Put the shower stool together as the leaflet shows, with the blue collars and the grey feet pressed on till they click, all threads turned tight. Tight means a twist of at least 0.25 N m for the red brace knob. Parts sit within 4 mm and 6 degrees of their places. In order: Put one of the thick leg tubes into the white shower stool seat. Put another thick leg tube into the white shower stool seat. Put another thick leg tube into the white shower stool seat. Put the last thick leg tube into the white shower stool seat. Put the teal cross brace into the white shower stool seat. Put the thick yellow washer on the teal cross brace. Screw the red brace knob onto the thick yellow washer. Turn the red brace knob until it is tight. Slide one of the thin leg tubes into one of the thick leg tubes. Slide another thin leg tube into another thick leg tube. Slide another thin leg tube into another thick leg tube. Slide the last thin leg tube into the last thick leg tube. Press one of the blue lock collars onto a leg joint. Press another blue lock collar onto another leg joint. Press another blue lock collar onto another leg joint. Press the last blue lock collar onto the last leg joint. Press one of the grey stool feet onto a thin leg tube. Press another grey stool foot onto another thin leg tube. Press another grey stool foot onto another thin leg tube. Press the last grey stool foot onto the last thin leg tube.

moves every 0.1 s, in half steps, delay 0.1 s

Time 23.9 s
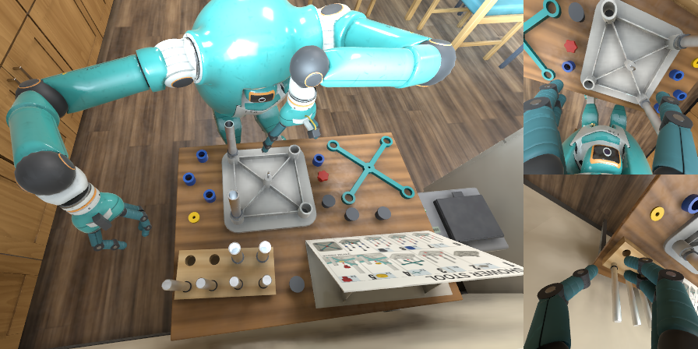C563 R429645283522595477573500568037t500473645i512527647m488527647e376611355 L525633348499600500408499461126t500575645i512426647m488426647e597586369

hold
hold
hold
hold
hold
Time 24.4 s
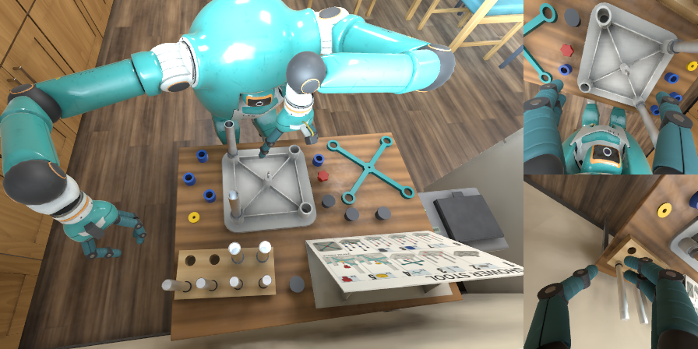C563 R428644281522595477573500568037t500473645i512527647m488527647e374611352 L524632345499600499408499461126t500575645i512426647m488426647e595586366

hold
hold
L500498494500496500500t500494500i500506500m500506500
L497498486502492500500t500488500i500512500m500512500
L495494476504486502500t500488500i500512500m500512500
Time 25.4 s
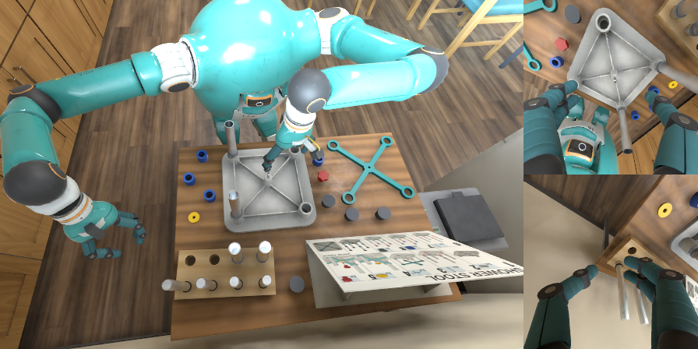C563 R428644280522595477573500568037t500473645i512527647m488527647e374611352 L522630333495600505422499438093t500558646i512447647m488447647e591586363

L485486439506458508500t500493500i500511500m500511500
L487486441506458508500t500492500i500511500m500511500
L487486439504458508500t500491500i500512500m500512500
L487486439502458508500t500491500i500512500m500512500
L487486437503458510500t500491500i500511500m500511500
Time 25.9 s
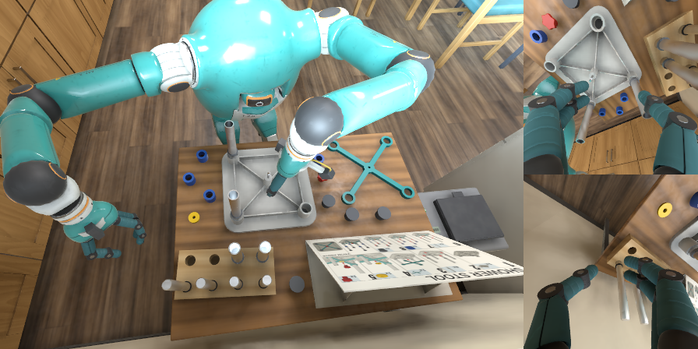C563 R428644280522595477573500568037t500473645i512527647m488527647e374611352 L518626317486599508452500413067t500547646i512463647m488463647e582586360

L487486437503456510500t500492500i500505500m500505500
L487484435503456510500t500489500i500504500m500504500
L484484433501458510500t500488500
L484484429499458510500t500496499i500505499m500505499
L484486429499458510500t500487496i500512497m500513497
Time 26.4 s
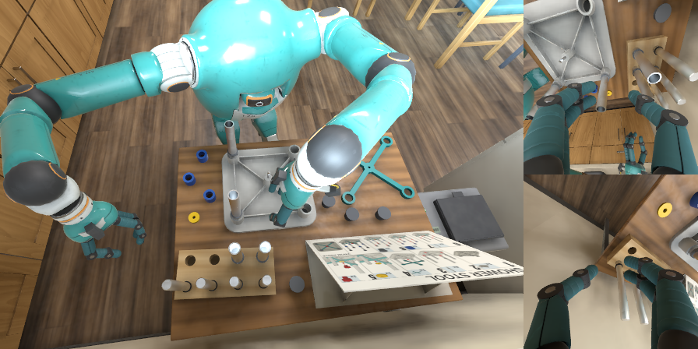C563 R428644280522595477573500568037t500473645i512527647m488527647e374611352 L514622299474597502490500401044t500532646i512471647m488471647e571586357

L484492431499458510500t500496499i500503499m500503499
L485502437498460508500t500487497i500507498m500507498
L489514446496464508500t500502501i500494501m500494501
L492522458496470506500t500503501
L495528472496476504500t500506502
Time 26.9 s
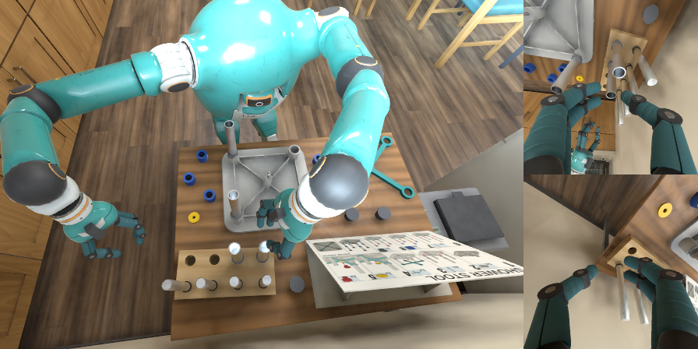C563 R428644280522595477573500568037t500473645i512527647m488527647e374611352 L510622282467594491525500403030t500524644i512477645m488478645e555587355

L495532484498482504500i500497501
L500528492498488504500
L500522496498492502500
L500516498498494502500
L500510500500496502500
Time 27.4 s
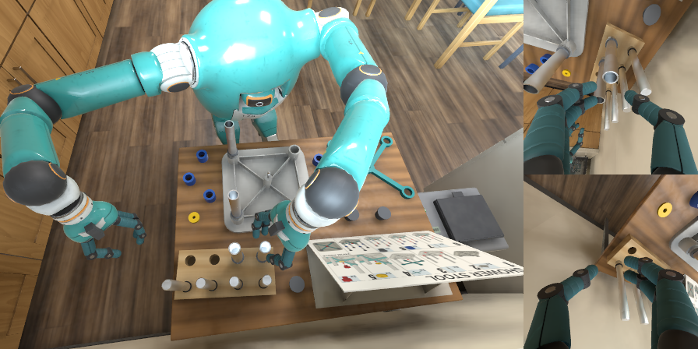C563 R428644280522595477573500568037t500473645i512527647m488527647e374611352 L509629279466593485538499408039t500529645i512472647m488473646e559591354

L500506500500498500500
L500504500
hold
hold
hold
L502522502
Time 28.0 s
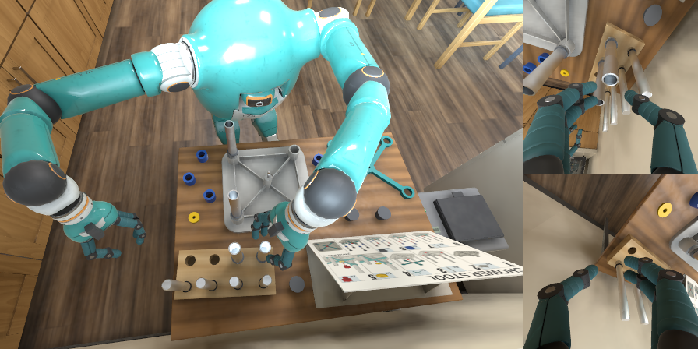C563 R428644280522595477573500568037t500473645i512527647m488527647e374611352 L509630279466593484539499408039t500529645i512472647m488473646e561592354

L504544502
L504554502
L502552502t500496500i500504500m500503500
L500542500t500488500i500512500m500511500
L500530500t500488500i500512500
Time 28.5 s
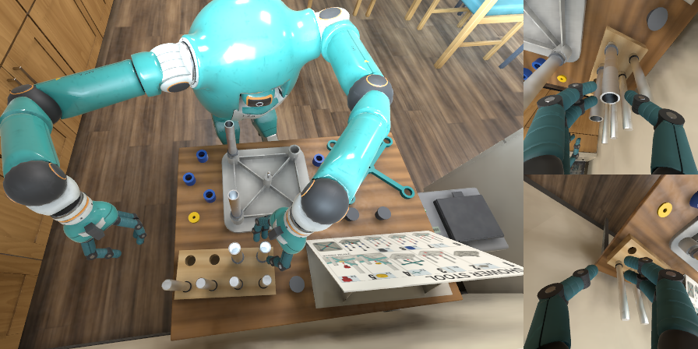C563 R428644280522595477573500568037t500473645i512527647m488527647e374611352 L510641279466593485539499408038t500528645i512473647m488474646e565597353

L500516500t500490500i500511500m500511500
Lt500495498i500504498m500503499
Lt500487494i500509496m500508497
Lt500479490i500515493m500513494
Lm500514494
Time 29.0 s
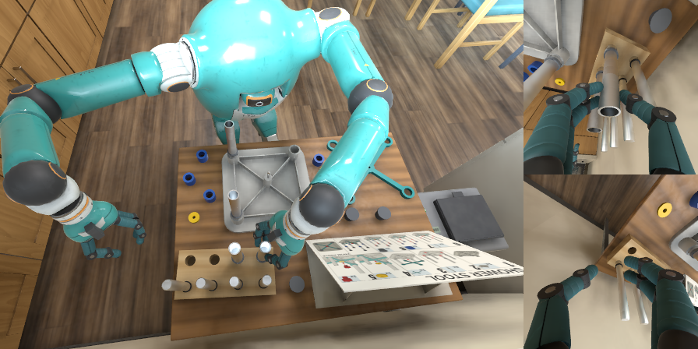C563 R428644280522595477573500568037t500473645i512527647m488527647e374611352 L510644279466593484539499408020t500519645i512482646m488482646e566599353

Lt500480491i500517494m500515494
hold
Lm500514495
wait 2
L498488498
L498474498
L500458498
L500446500
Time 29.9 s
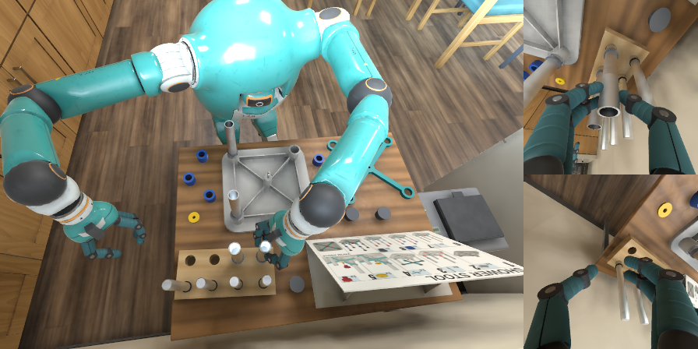C563 R428644280522595477573500568037t500473645i512527647m488527647e374611352 L510642279466593485539499408019t500518645i512482646m488483646e565598353

L502432506500502500500
L505424516500508500500
L514426541500516500500
L522436567500524500500
L531454591502530500500
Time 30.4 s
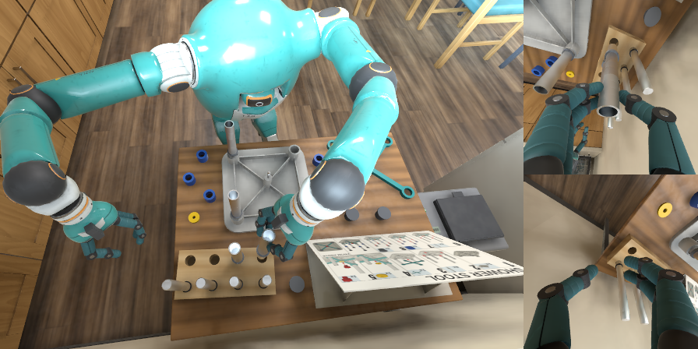C563 R428644280522595477573500568037t500473645i512527647m488527647e374611352 L511625283465593487534499406019t500518645i512482646m488483646e566589355

L534470606502534498500
L536482612502536498500
L536490614504536498500e584494538
L536492614504538498500e576496540
L536492614504538500500
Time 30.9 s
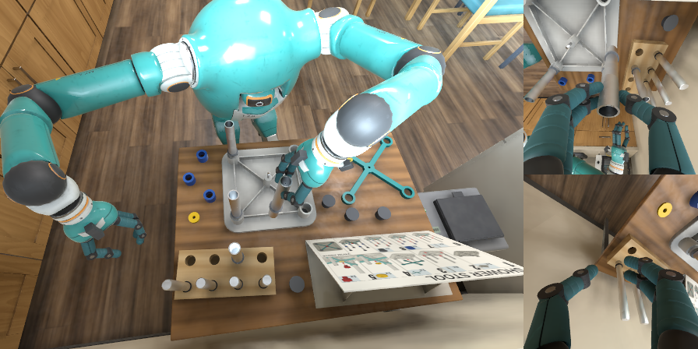C563 R428644280522595477573500568037t500473645i512527647m488527647e374611352 L520617311464593498504499400019t500518645i512482646m488483646e590585364

L536492614504536500500
L536492614502536498500
L534492614502536498500
L534494614504534498500
L534502612504532498500
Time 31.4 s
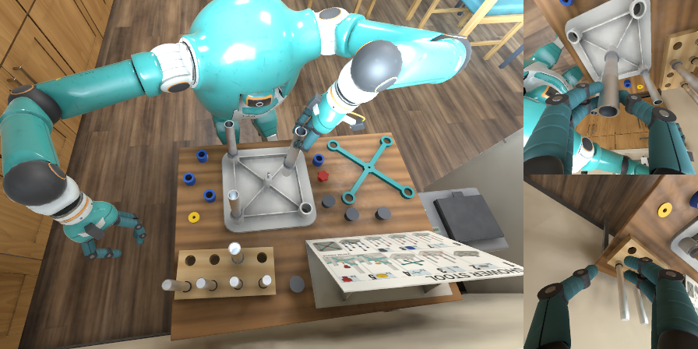C563 R428644280522595477573500568037t500473645i512527647m488527647e374611352 L529614342467594509471499404019t500518645i512482646m488483646e607585375

L534512608502532498500
L527528591502530498500e536510536
L520540567502526498500
L512546539502520500500
L507542520502514500500
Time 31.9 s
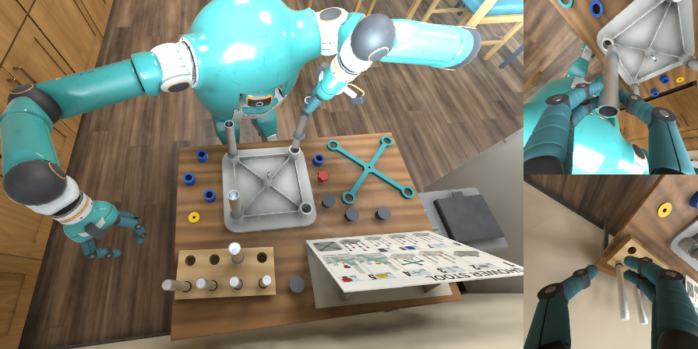C563 R428644280522595477573500568037t500473645i512527647m488527647e374611352 L537620367473595518447501415019t500518645i512482646m488483646e618587385

L502530508502508500500
L500520504
L500512500500502500500
hold
hold
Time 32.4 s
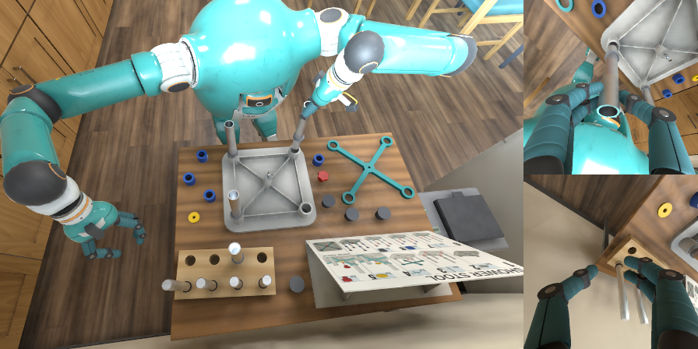C563 R428644280522595477573500568037t500473645i512527647m488527647e374611352 L538627370475595520441501420019t500518645i512482646m488483646e619592385

L500500500
hold
hold
L498508502
L496516502498500498500
L496520502
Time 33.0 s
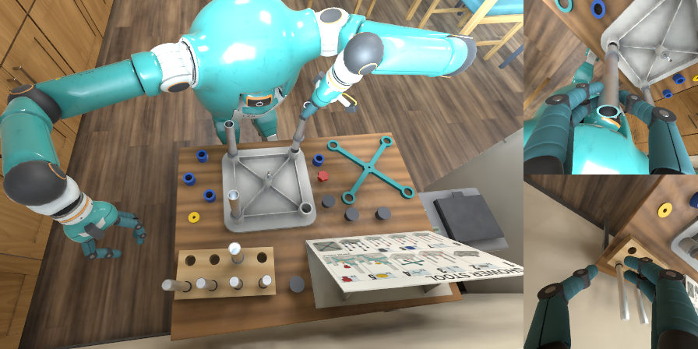C563 R428644280522595477573500568037t500473645i512527647m488527647e374611352 L538628370475595520440501420019t500518645i512482646m488483646e619592385

L498520500
L500524500
L500530500
L500536500
L500538500
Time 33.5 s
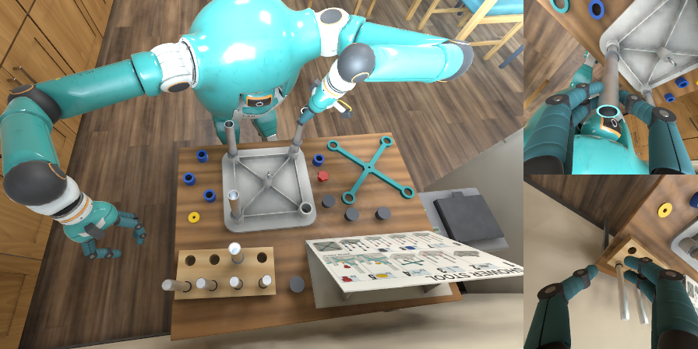C563 R428644280522595477573500568037t500473645i512527647m488527647e374611352 L537635370476595520440501420019t500518645i512482646m488483646e620595385

L500534500
L500526500
L500514500
hold
hold
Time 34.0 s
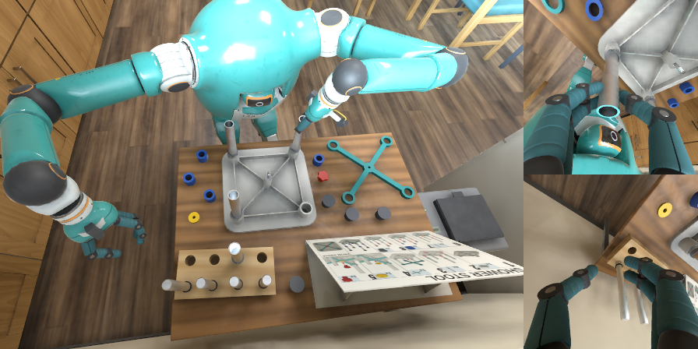C563 R428644280522595477573500568037t500473645i512527647m488527647e374611352 L537643370476595520440501420018t500518645i512482646m488483646e621600384

Lt500490496i500509497m500508497
L500498500t500499500i500501500m500501500
Lt500502500i500499500m500499500
Lt500502500i500497500m500497500
Lt500503500i500496500m500496500
L500498500t500499500i500500499m500500499
L500486500t500506500i500494500m500494500
L500474500t500506500m500494500
L500460500t500507500m500494501e496474502
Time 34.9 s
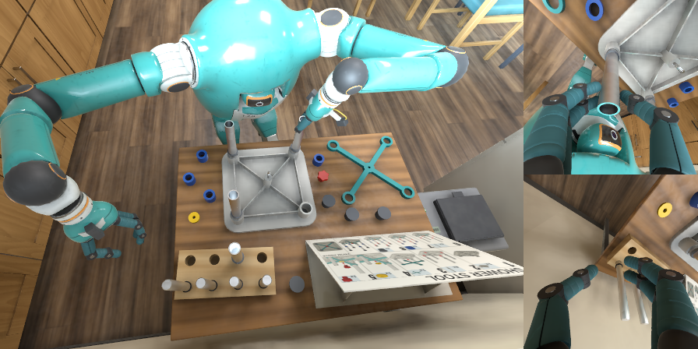C563 R428644280522595477573500568037t500473645i512527647m488527647e374611352 L537641370476595520440501420026t500521645i512478646m488479646e620599384

L500446498i500497500e494466502
L498432492500496500500e488458501
L491426480500488500500m500499500
L478430455500476500500
L464442428502468502500
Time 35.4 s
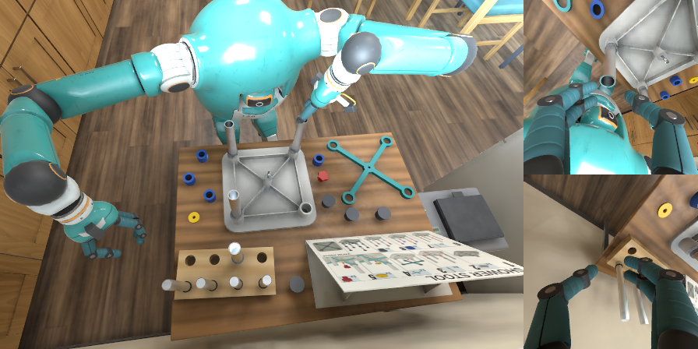C563 R428644280522595477573500568037t500473645i512527647m488527647e374611352 L536626368475595518444501417038t500528645i512473646m488473647e618590384

L455464406502460502500
L448480395500456502500
L444492391498452502500
L444498389498452502500
L444500387496452502500
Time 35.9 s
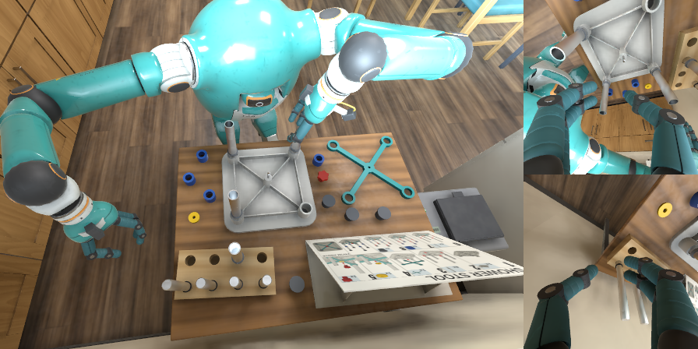C563 R428644280522595477573500568037t500473645i512527647m488527647e374611352 L524616343468594509477502403039t500528645i512473646m488473646e605584373

L444500387496452502500
L444500389496452502500
L444500389496454502500
L444500387496456502500
L444504387496456502500
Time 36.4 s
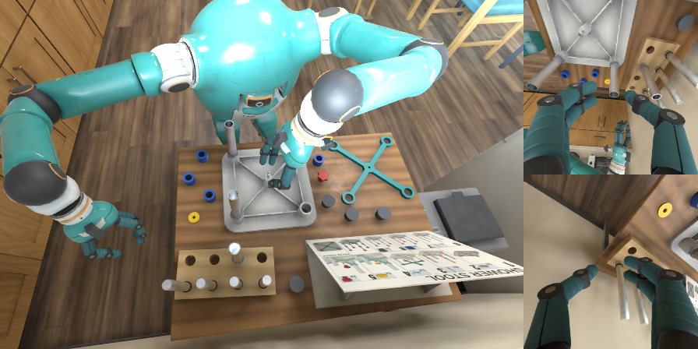C563 R428644280522595477573500568037t500473645i512527647m488527647e374611352 L509615313466594494520501402039t500528645i512473646m488473646e585581363

L446510393496458502500
L449514399496460502500
L455528410496462500500
L462544428496466500500
L475550451496474500500
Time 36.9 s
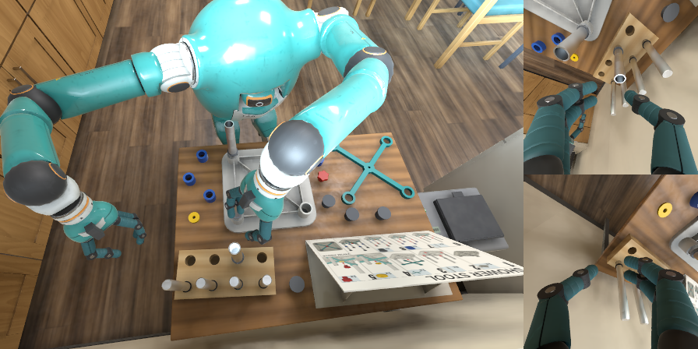C563 R428644280522595477573500568037t500473645i512527647m488527647e374611352 L496619285469593481555501417039t500528645i512473646m488473646e555583356

L487548473496480500500
L495536488496486500500
L498526496498492500500
L500516498
hold
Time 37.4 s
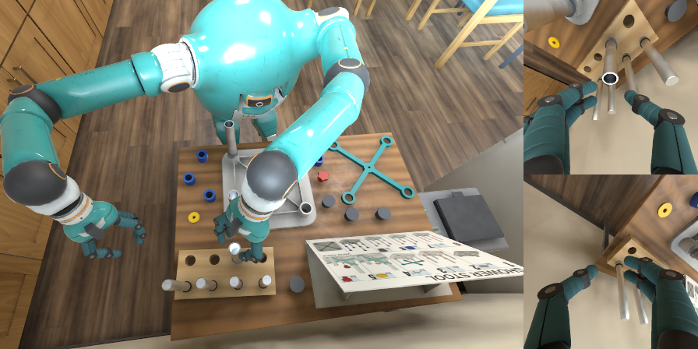C563 R428644280522595477573500568037t500473645i512527647m488527647e374611352 L492629278473593474568499427039t500528645i512473646m488473646e549589355

hold
L500500500
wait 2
L500522500
L502544500
L502554502
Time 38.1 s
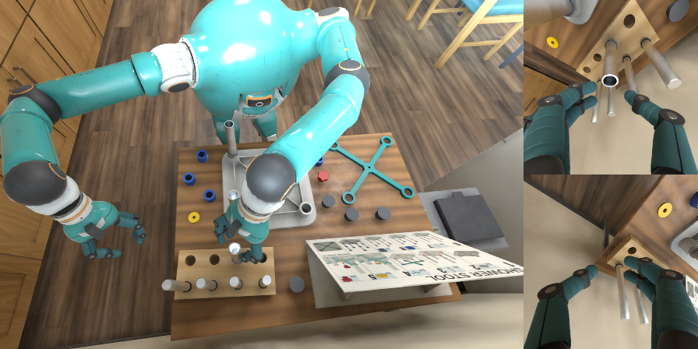C563 R428644280522595477573500568037t500473645i512527647m488527647e374611352 L492632278473592473568499427039t500528645i512473646m488473646e550590354

L500552502t500497500i500504500m500504500
L500542500t500489500i500512500m500512500
L500530500t500489500
L500516500t500489500i500511500m500511500
Lt500496499i500503499m500503499
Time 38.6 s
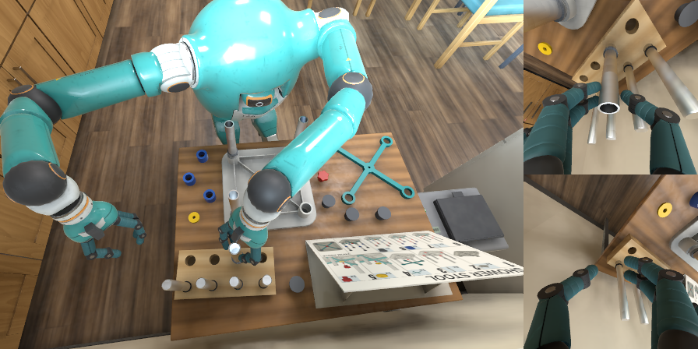C563 R428644280522595477573500568037t500473645i512527647m488527647e374611352 L492644278473593474568499427023t500521645i512481647m488481647e553595353

Lt500489495i500508496m500507496
Lt500481491i500514494m500513494
L500502500t500481491i500515494m500514494
Lt500480491i500516494m500515494
Lt500481492i500517494m500515495
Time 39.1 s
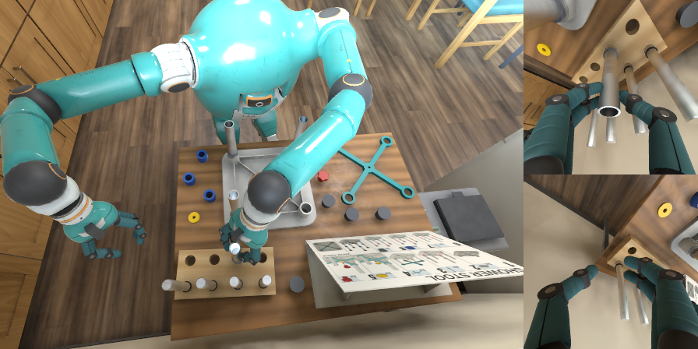C563 R428644280522595477573500568037t500473645i512527647m488527647e374611352 L493645278473593474568499427019t500518645i512482646m488483646e553596353

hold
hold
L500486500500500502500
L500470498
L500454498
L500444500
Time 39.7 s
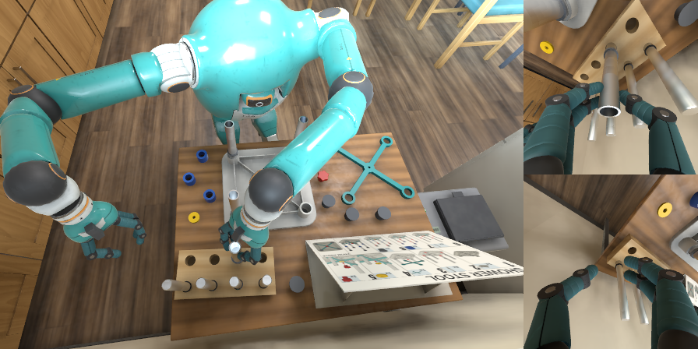C563 R428644280522595477573500568037t500473645i512527647m488527647e374611352 L493640278472592474569500427019t500518645i512482646m488483646e553594353

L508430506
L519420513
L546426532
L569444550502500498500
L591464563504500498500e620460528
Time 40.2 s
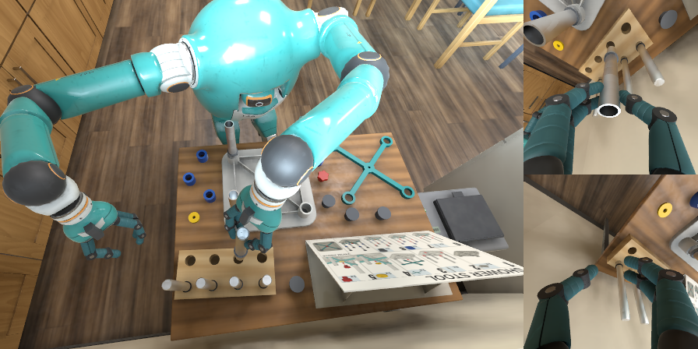C563 R427644280522595477573500568037t500473645i512527647m488527647e374611352 L499622283472592474568500427018t500518645i512482646m488484646e557585356

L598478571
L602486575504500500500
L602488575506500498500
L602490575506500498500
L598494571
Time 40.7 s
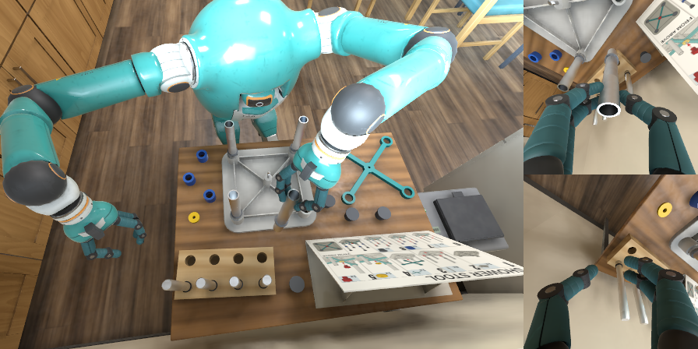C563 R428644280522595477573500568037t500473645i512527647m488527647e374611352 L525616302474593476569500427018t500518645i512482646m488484646e590578366

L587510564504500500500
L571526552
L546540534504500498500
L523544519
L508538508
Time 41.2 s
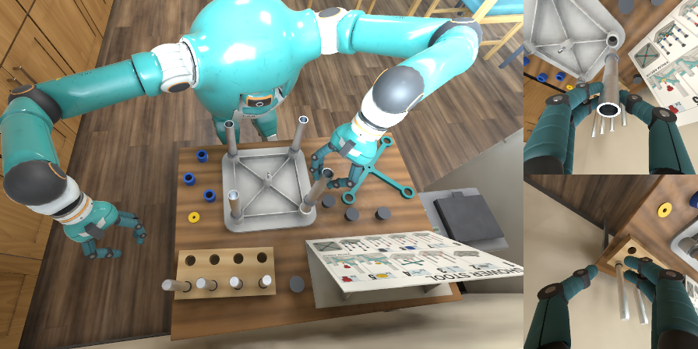C563 R428644280522595477573500568037t500473645i512527647m488527647e374611352 L544622315475594477569501427018t500518645i512482646m488484646e610580380

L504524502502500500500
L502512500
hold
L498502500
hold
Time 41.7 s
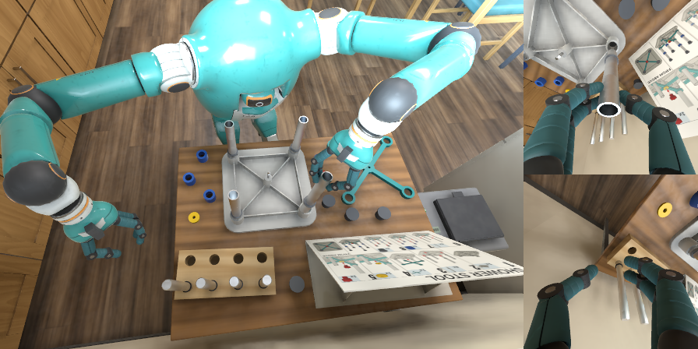C563 R428644280522595477573500568037t500473645i512527647m488527647e374611352 L545627316475594478569502428018t500518645i512482646m488484646e612583381

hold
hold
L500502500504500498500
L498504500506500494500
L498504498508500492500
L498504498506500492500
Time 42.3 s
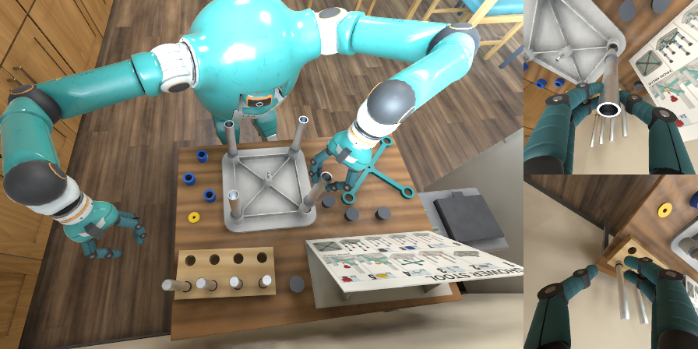C563 R428644280522595477573500568037t500473645i512527647m488527647e374611352 L544628316477595481569502428018t500518645i512482646m488484646e611583379

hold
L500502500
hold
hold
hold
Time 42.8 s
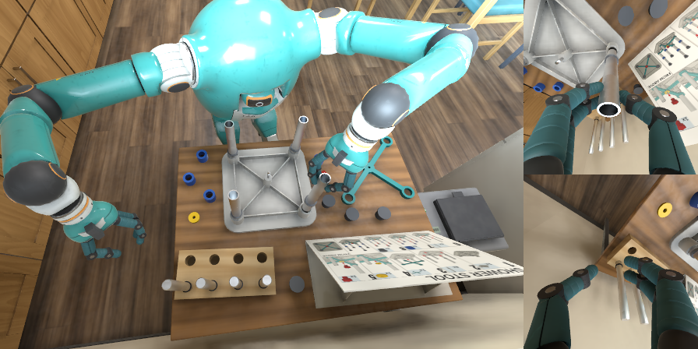C563 R428644280522595477573500568037t500473645i512527647m488527647e374611352 L544628316480597483569501428018t500518645i512482646m488484646e609582378

L500508500502500498500
L500514500
L500518500502500498500
L500520500e500502498
L500526500e502504500
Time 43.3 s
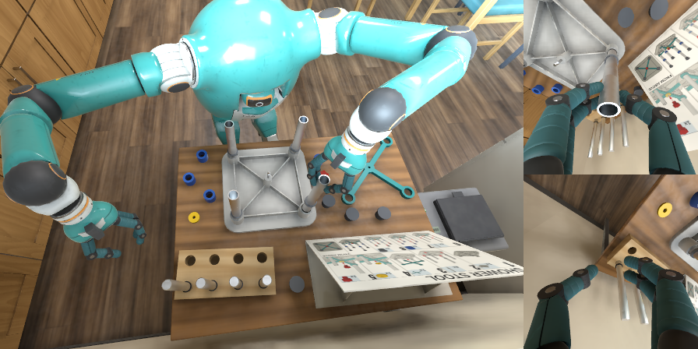C563 R428644280522595477573500568037t500473645i512527647m488527647e374611352 L544631316481597484569501428018t500518645i512482646m488484646e608583377

L500530500
L500534500
L500534500
L500530500
L500522500
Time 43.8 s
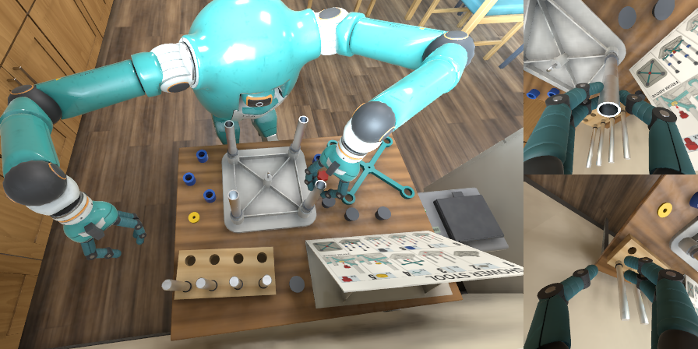C563 R428644280522595477573500568037t500473645i512527647m488527647e374611352 L544639316482597484569501428018t500518645i512482646m488484646e609586376

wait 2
L500502500
L500502500
Lt500486494i500513495m500510496
Lt500495499i500504499m500504499
L500500500t500501500i500499500m500499500
Lt500502500i500498500m500498500
Lt500503500i500497500m500497500
Lt500504500i500496500m500496500
L500498500t500504500i500496500m500494500
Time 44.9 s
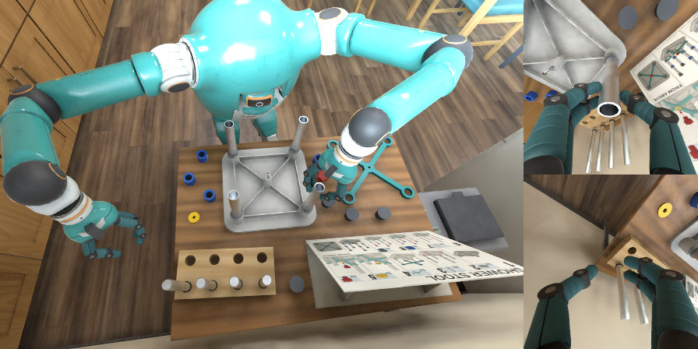C563 R428644280522595477573500568037t500473645i512527647m488527647e374611352 L544642316482597484569501428024t500521645i512479646m488481646e610587376

L500488500t500512500i500489500m500487500
L500474500t500516500i500484500m500483500
L500460500
L502450500m500491500
L504438502502502500500
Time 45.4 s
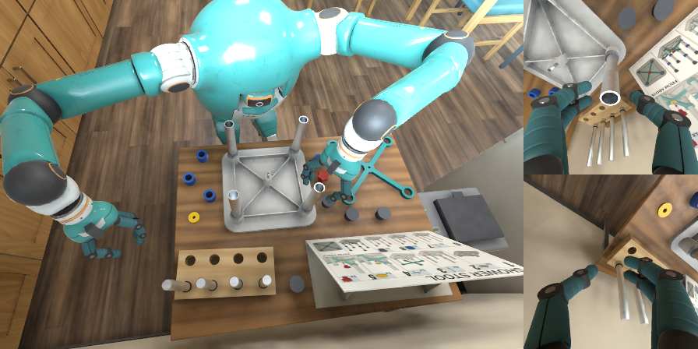C563 R428644280522595477573500568037t500473645i512527647m488527647e374611352 L544636316482597484569501428056t500537645i512464647m488464646e609585376

L510432507502506500500
L529448519502510498500
L550474533504514496500
L569508546504518494500e542500546
L581536556506522492500
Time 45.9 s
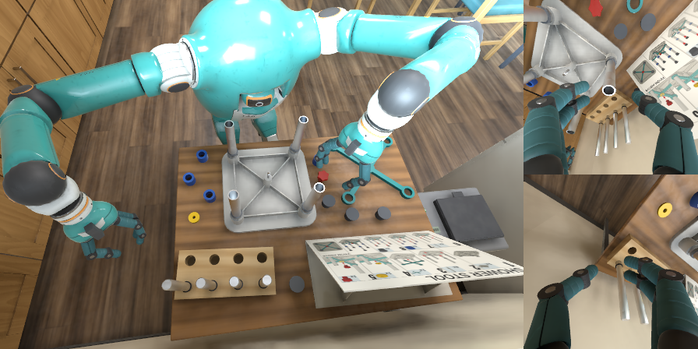C563 R428644280522595477573500568037t500473645i512527647m488527647e374611352 L552624321482598488562501422060t500539645i512462646m488462646e611580381

L585554562506524492500
L585560562506524492500
L583560560506524492500
L583560560504524492500
L583560560504522492500
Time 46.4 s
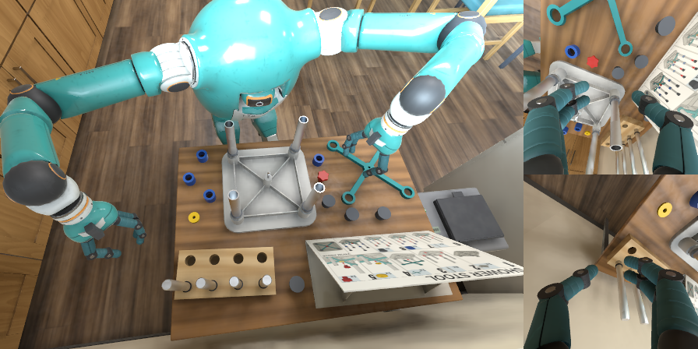C563 R428644280522595477573500568037t500473645i512527647m488527647e374611352 L575639338488599495544501410060t500539645i512462646m488462646e626587398

L583558560504522492500
L581560560504522492500e526514577
L581562558502520492500e520510577
L577568556502518492500
L569576550502518494500
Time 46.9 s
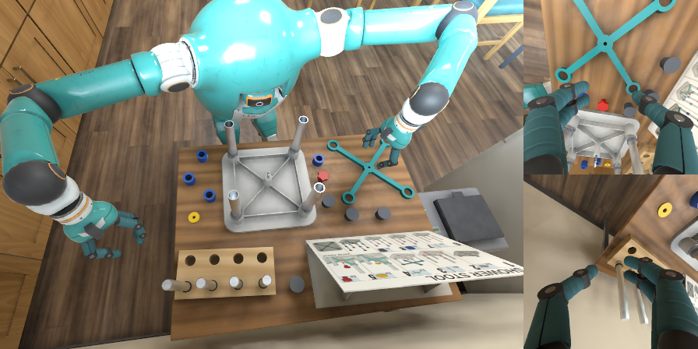C563 R428644280522595477573500568037t500473645i512527647m488527647e374611352 L598655354495600498525500403060t500539645i512462646m488462646e634592419

L552576539502516494500
L535570526502512494500
L521556515500510496500
L510544507500506498500
L504532504500504498500
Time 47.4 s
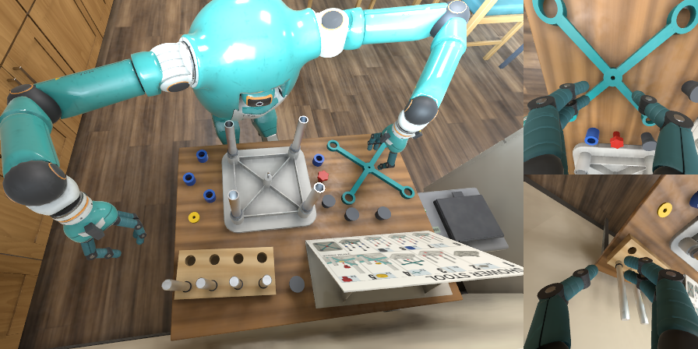C563 R428644280522595477573500568037t500473645i512527647m488527647e374610352 L608672362499600500514500401060t500539645i512462646m488462646e636596429

L500522500
L498510500
L500504500
hold
L500502500
hold
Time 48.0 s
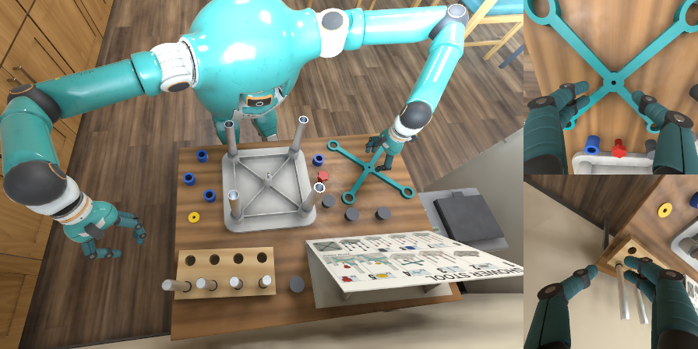C563 R428644280522595477573500568037t500473645i512527647m488527647e374610352 L609678362500600500512500401060t500539645i512462646m488462646e636598428

hold
hold
L502518500
L504536498498500500500
L502544500
L500544500
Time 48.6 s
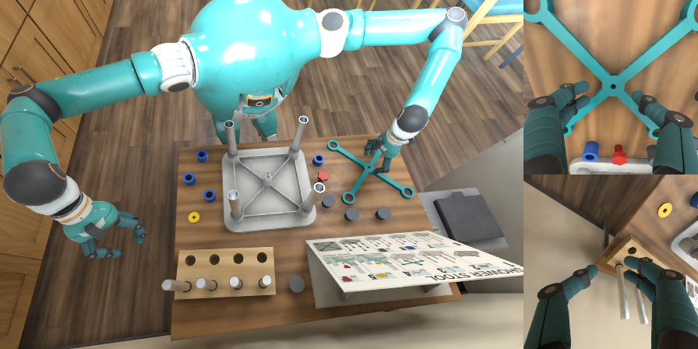C563 R428644280522595477573500568037t500473645i512527647m488527647e374610352 L609682362500600499512499401060t500539645i512462646m488462646e637599428

L500536500e499504488
L500524500t500496500i500504500m500504500e500500492
L500512498t500488500i500512500m500512500
L500506500
Lt500488500i500512500m500512500
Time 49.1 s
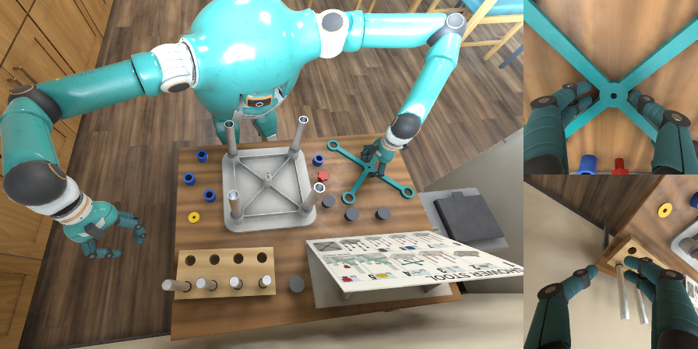C563 R428644280522595477573500568037t500473645i512527647m488527647e374611352 L609690362500600499512499401048t500533645i512468647m488468647e637601425

Lt500496499i500503499m500503499
Lt500483495i500512497m500512497
Lt500470488i500521493m500521493
Lt500467486i500524492m500524492
Lt500466485i500527491m500527491
Lt500467486
hold
